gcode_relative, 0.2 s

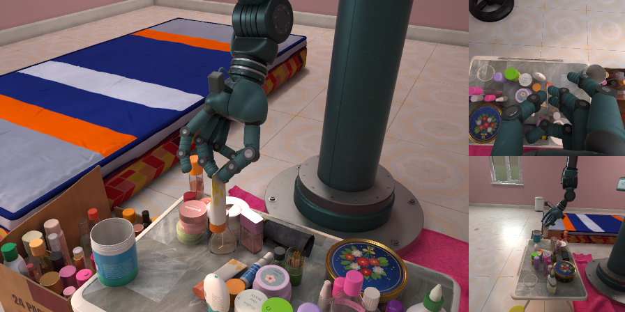R 605 -62 474, 57 2 -82, 7 -100 2, 0, tips 0 -9 144, 35 41 147, 12 8 144, -12 10 145, -35 -22 98. Camera 1077 234 832, -74 -43 -51, -50 87 0

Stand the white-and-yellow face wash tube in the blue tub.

G91 G1 X22.2 Y-41.7 Z-1.4 A-0.6 B0.0 C-5.8 S0.3
